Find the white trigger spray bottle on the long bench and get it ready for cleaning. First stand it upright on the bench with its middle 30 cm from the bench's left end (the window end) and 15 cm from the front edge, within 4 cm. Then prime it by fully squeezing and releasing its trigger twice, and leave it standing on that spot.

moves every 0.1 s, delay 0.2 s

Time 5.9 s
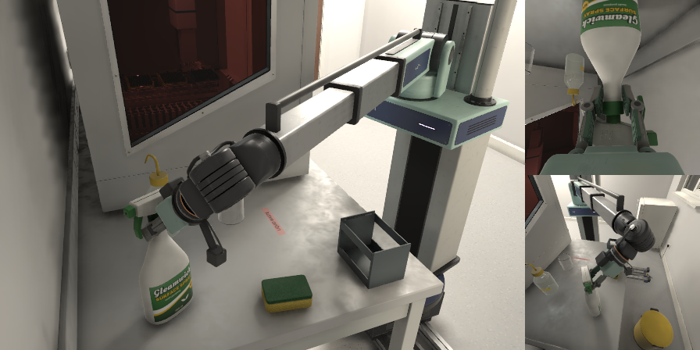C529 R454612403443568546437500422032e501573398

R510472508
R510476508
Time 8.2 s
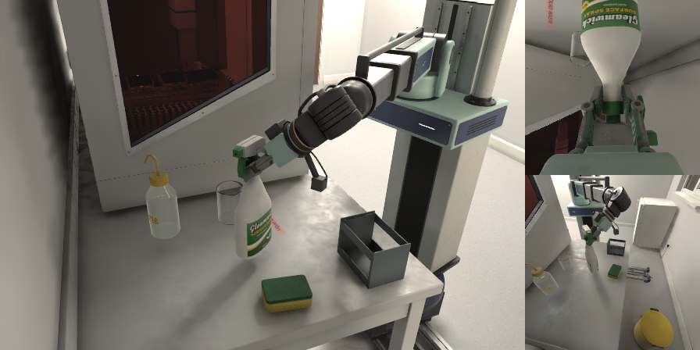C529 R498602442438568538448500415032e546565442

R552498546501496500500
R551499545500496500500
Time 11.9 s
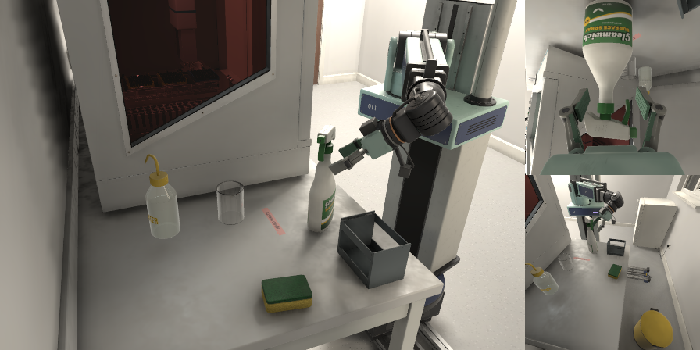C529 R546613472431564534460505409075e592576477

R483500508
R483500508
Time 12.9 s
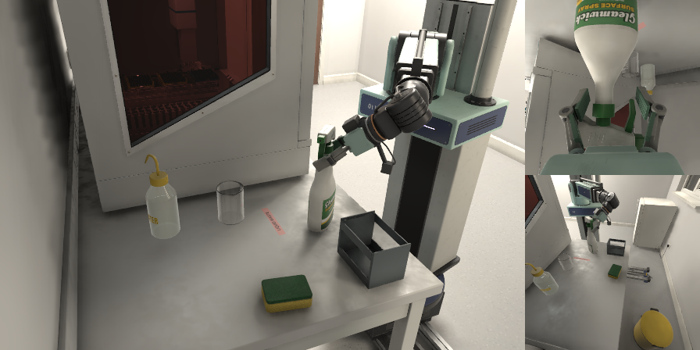C529 R537613476431564534460505408075e585576480

R500500500500500500460
R500500500500500500490
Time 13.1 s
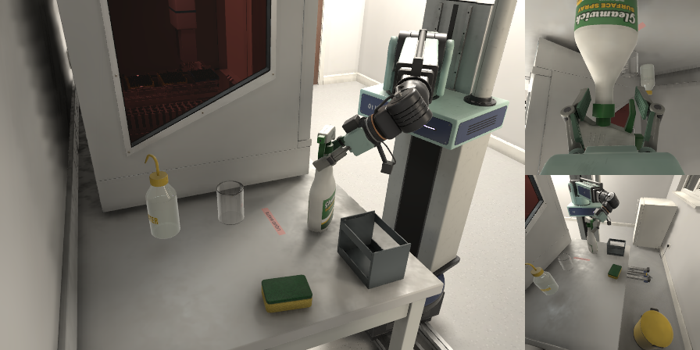C529 R537613476431564534460505408064e585576480

R499500499499500500490
R500500500499500500490
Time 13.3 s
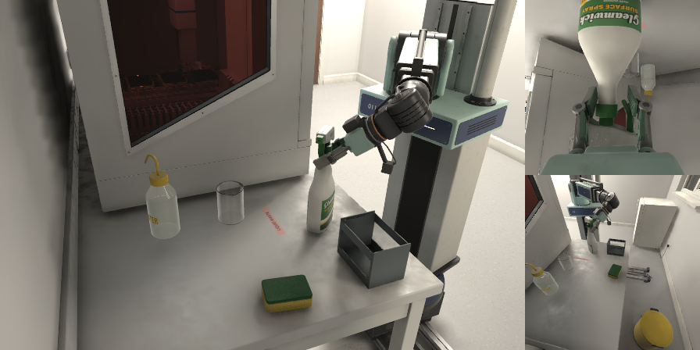C529 R537613476431564534460506408050e585576480

R500499500499500500490
R500499500499500501490
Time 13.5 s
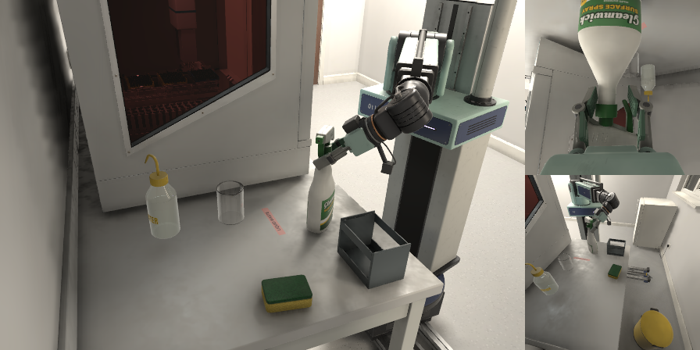C529 R537613476431564534460506408050e585576480

R500499500499500501490
R500499500499500501490
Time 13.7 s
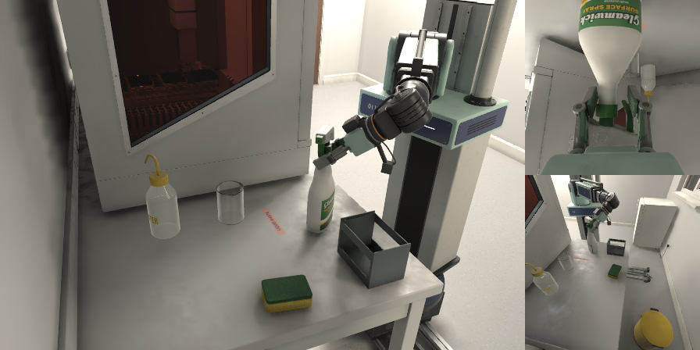C529 R537613476432564534460507409049e585576480

R500499500499500500490
hold
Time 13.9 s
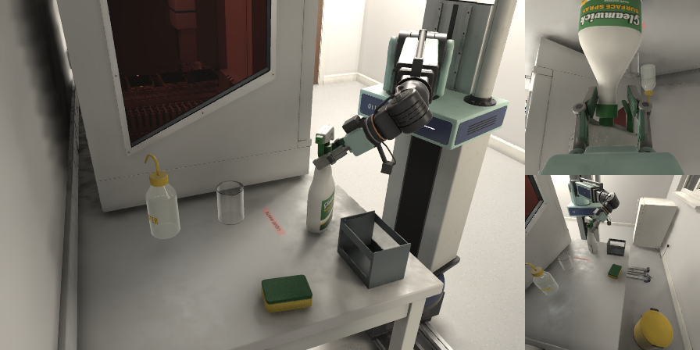C529 R537613476431564535460507409049e585576480

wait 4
R500499499
hold
hold
R501499499498500501528
hold
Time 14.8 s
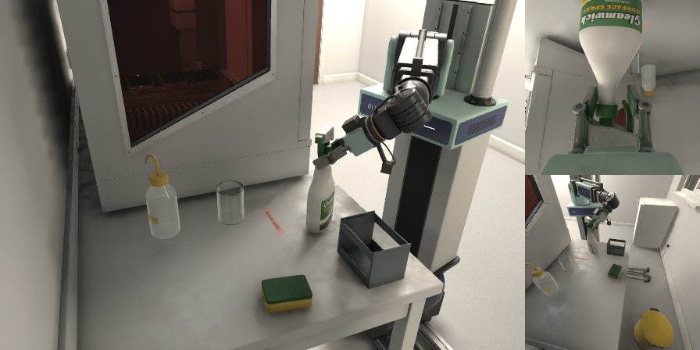C529 R537613476432564535460507409049e584576480

hold
R500499500
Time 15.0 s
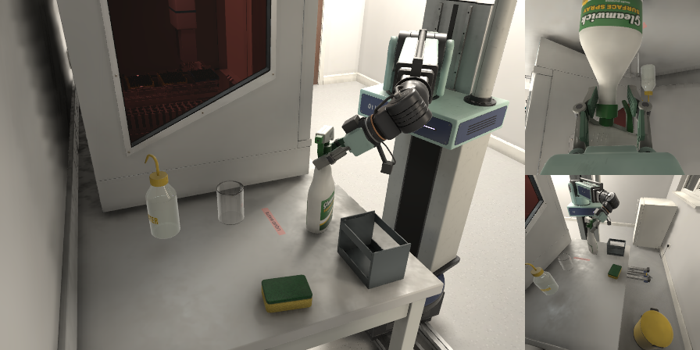C529 R537613476432564535460507409049e585576480

hold
hold
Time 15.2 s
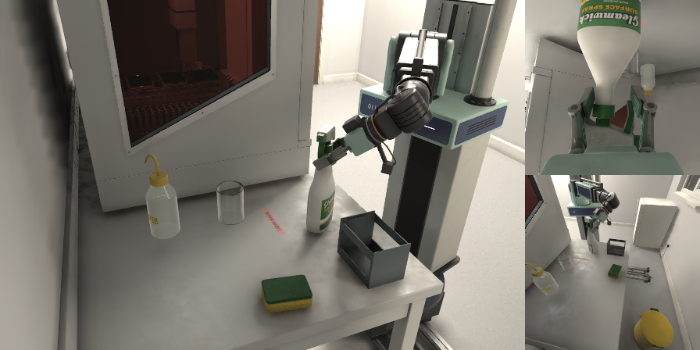C529 R537613476431564534460505409067e585576480

hold
hold
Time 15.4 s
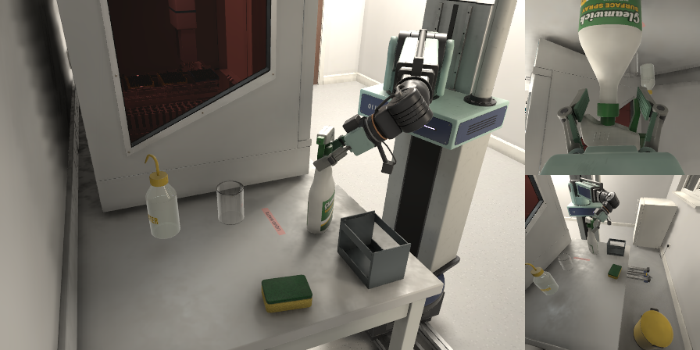C529 R537613476431564534460505408077e585576480

hold
hold
R500501501
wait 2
R500500501500500500460
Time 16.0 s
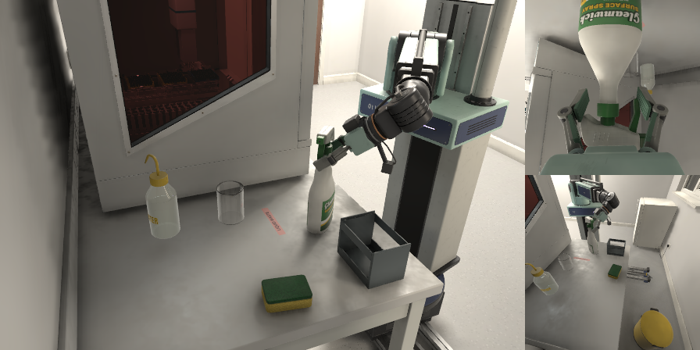C529 R537613476431564533460505408077e585576480

R500500501500500500460
R500500501500500500460
R500500501500500500460
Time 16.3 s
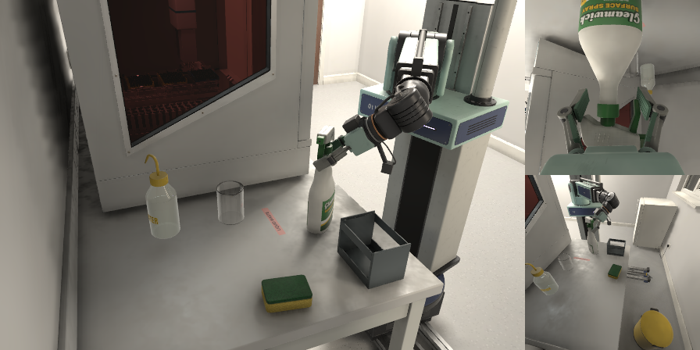C529 R537613476431564533460505408077e585576480

R500500499500500500490
R500500499500500500490
